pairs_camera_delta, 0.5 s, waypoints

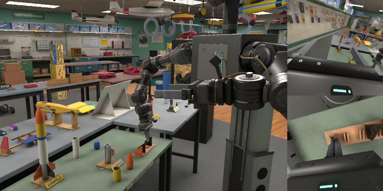R 31 287 1561, 19 97 12, -45 19 -87, 1. L 63 -13 663, -91 -2 41, 41 -16 90, 110. Base. Camera 668, 0 -98 -22

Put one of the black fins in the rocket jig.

R: position x=-9 y=-60 z=-25 rotation rx=+0.0 ry=-8.6 rz=-1.8 grip=-1 | base forward=+0 left=+0 turn_left=+0.0
